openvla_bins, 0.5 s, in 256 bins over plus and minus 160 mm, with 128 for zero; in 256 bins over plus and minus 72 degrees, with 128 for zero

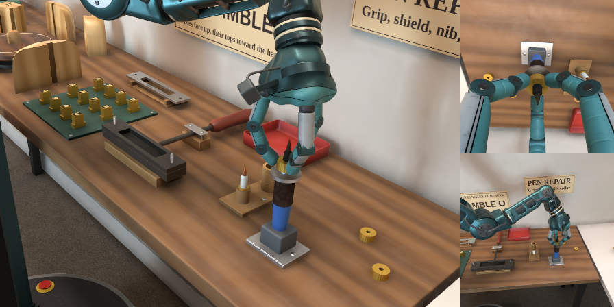R 80 5 727, -5 87 48, -24 -48 84, 22, tips 0 -20 152, 17 10 152, -16 9 152. Base. Camera 507, 5 -88 -48

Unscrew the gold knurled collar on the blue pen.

129 128 128 131 73 98 13 128 128 128 128 128 128 128 128 128 128 128 128
